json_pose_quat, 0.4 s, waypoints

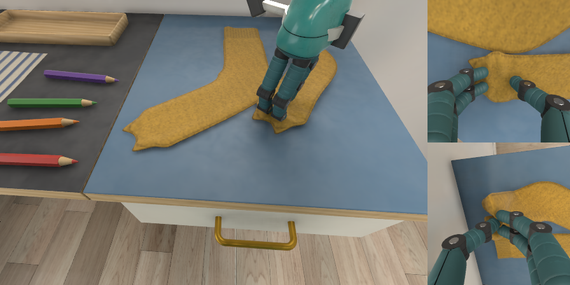R 558 -359 897, 11 -4 -99, -91 39 -12, 0, tips 0 -7 146, 12 5 147, -12 5 147. L 374 -194 803, 1 1 -100, 53 -85 0, 29, tips 0 24 146, 12 -22 147, -12 -22 147. Base. Head -17 54. Camera 178 -22 1021, 56 -17 -81, -30 -96 0
{"right": {"position": [0.558, -0.359, 0.897], "rotation": [0.032, -0.551, 0.832, -0.048], "gripper": 0.000, "thumb": [0.000, -0.007, 0.146], "index": [0.012, 0.005, 0.147], "middle": [-0.012, 0.005, 0.147]}, "left": {"position": [0.374, -0.194, 0.803], "rotation": [0.003, -0.961, -0.275, -0.008], "gripper": 0.029, "thumb": [0.000, 0.024, 0.146], "index": [0.012, -0.022, 0.147], "middle": [-0.012, -0.022, 0.147]}, "base": [0.000, 0.000, 0.000], "head": [-0.300, 0.940]}

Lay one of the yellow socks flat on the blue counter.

{"right": {"thumb": [0.000, 0.009, 0.138], "index": [0.012, -0.009, 0.140], "middle": [-0.012, -0.007, 0.141]}, "left": {"position": [0.374, -0.194, 0.797], "thumb": [0.000, 0.023, 0.145], "index": [0.012, -0.023, 0.147], "middle": [-0.012, -0.023, 0.147]}}
